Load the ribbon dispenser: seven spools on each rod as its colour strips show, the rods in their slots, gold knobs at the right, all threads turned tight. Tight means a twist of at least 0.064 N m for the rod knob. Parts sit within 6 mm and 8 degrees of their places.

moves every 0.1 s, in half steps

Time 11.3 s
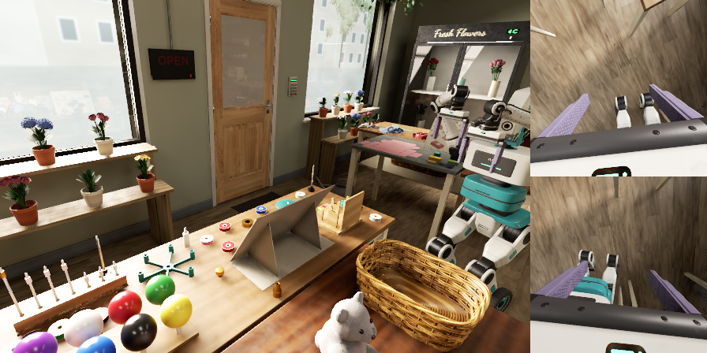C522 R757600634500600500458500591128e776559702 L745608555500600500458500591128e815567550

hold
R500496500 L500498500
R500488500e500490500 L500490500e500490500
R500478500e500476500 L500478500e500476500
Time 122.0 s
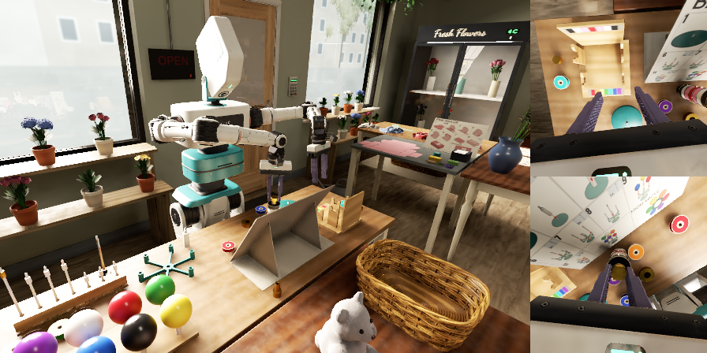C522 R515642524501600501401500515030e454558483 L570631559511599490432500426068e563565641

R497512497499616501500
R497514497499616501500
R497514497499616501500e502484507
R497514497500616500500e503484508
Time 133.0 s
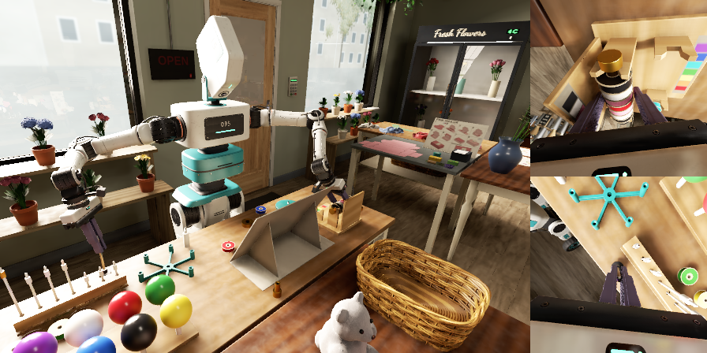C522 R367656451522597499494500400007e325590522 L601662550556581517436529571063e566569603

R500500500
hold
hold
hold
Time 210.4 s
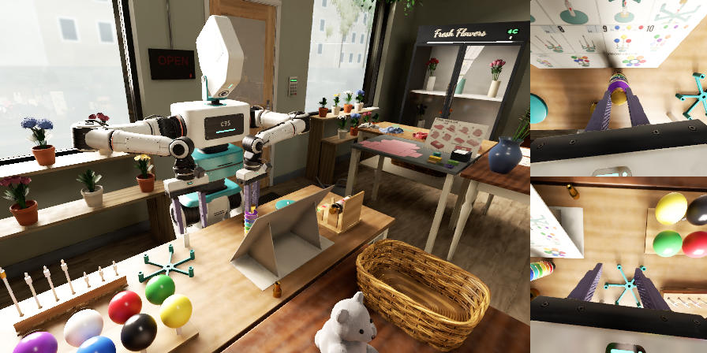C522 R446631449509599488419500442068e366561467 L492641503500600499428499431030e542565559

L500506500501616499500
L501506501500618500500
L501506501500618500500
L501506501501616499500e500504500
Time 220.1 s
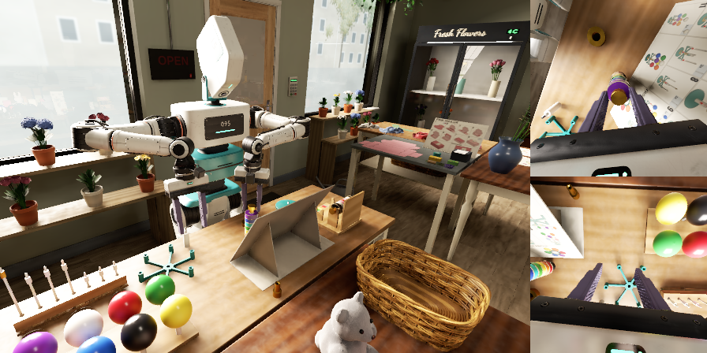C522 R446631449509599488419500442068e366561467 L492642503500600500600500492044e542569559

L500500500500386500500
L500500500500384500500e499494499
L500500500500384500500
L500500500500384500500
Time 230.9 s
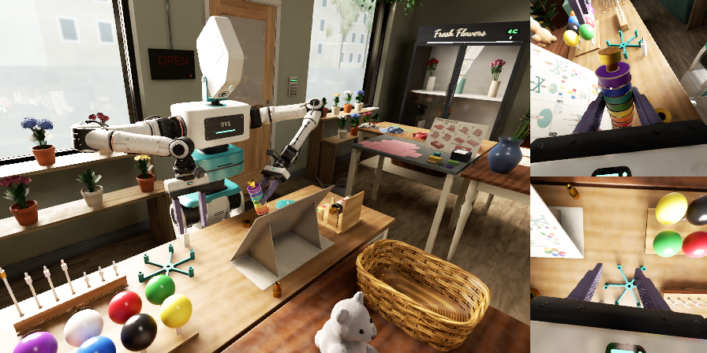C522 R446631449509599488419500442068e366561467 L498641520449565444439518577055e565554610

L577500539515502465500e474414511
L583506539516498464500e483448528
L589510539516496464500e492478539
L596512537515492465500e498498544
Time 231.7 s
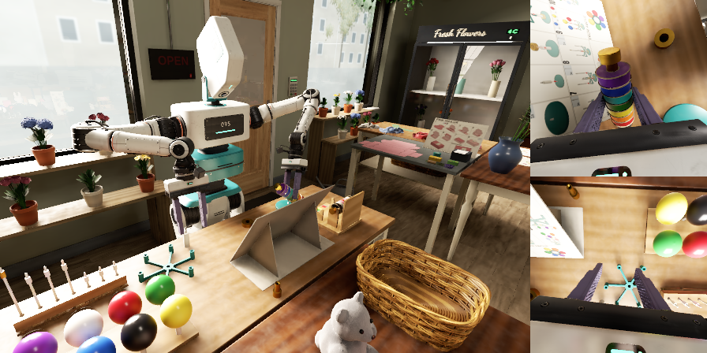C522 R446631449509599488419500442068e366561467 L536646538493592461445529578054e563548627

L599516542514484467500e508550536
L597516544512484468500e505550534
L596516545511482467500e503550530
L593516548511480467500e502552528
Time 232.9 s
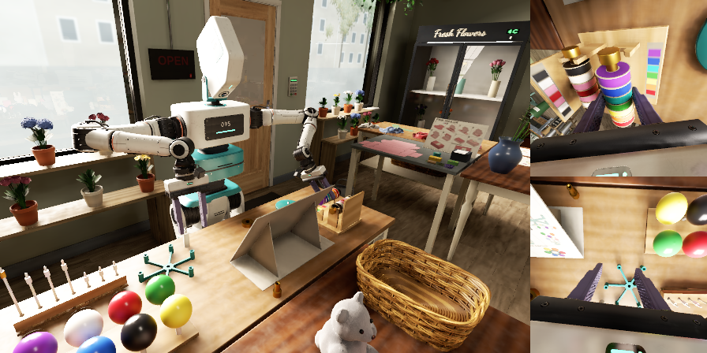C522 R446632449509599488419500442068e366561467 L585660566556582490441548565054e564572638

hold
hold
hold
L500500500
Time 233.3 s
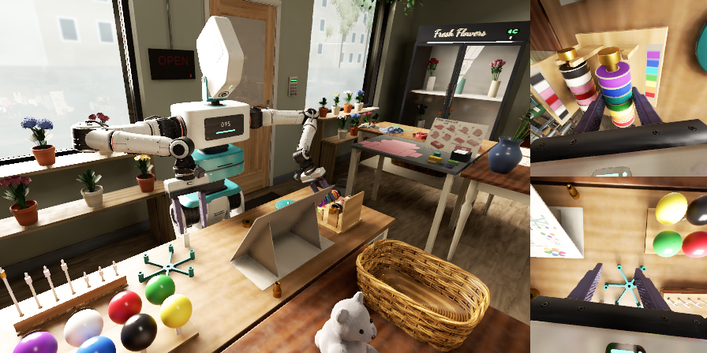C522 R446631449509599488419500442068e366561467 L585662565556583490441548565054e564573638

L503506497
L512516489
L515526486
L508532491
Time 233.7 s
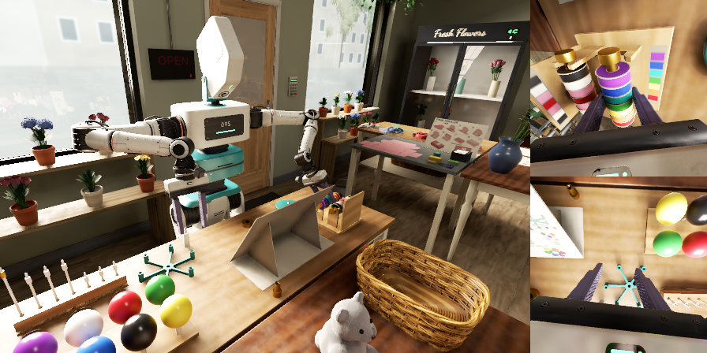C522 R446631449509599488419500442068e366561467 L587665564556583490441548565054e565574635

L501532496
L499530499
L500524500499500499510
L501512499499500499509
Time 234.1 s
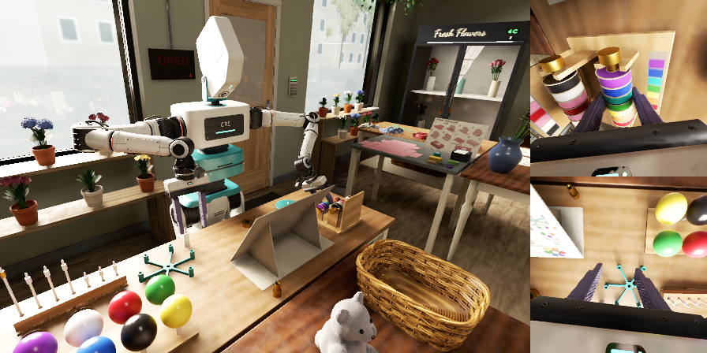C522 R446631449509599488419500442068e366561467 L587672563556582490441548564055e565576632

L501504499
hold
hold
hold
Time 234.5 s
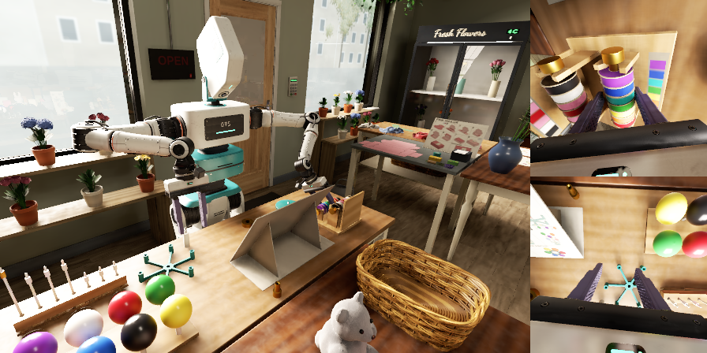C522 R446631449509599488419500442068e366561467 L588672563556582489441549564064e565577632

hold
hold
L486478504
L471454506
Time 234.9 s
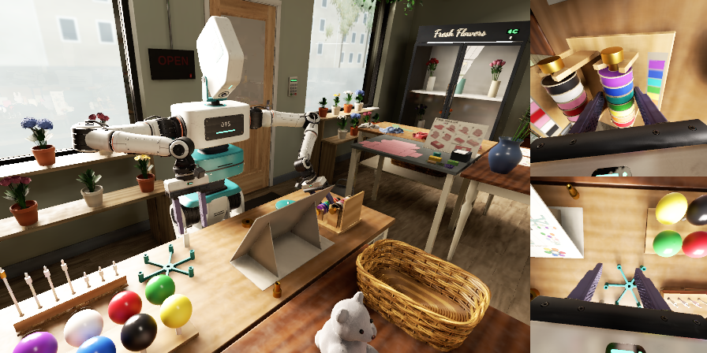C522 R446631449509599488419500442068e366561467 L586671563556582490441548564064e565576632

L462430506
L465414506
Re500500500 L475404504e494466524
L483406504
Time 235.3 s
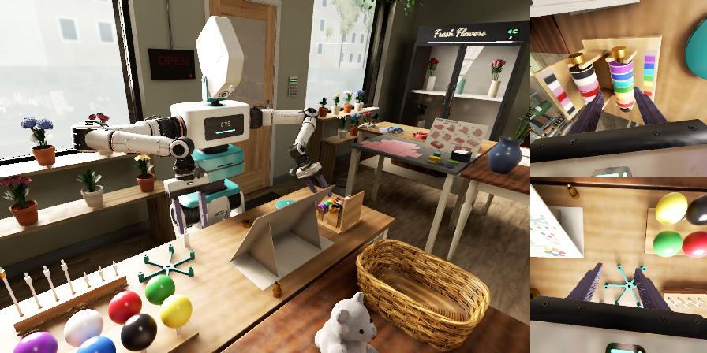C522 R446631449509599488419500442068e366561467 L579653565556582489441549564064e564571638

L489424503503500500500
L493446502
L497472500
L500492500
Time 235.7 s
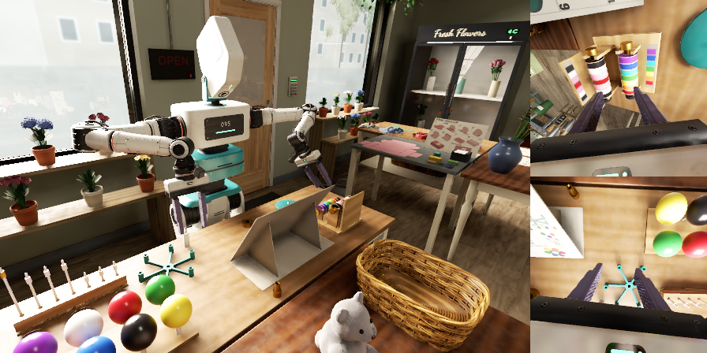C522 R446631449509599488419500442068e366561467 L577640565556582490441548565064e563567641

hold
hold
hold
hold
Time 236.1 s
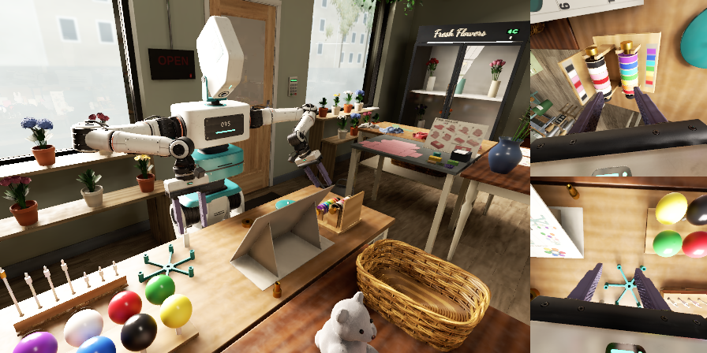C522 R446631449509599488419500442068e366561467 L577640565556582490441548565064e563567641

hold
hold
hold
hold
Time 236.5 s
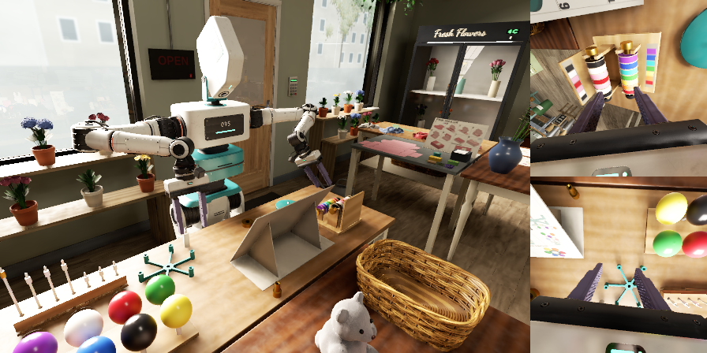C522 R446631449509599488419500442068e366561467 L577640565556582490441548565064e563567641

done
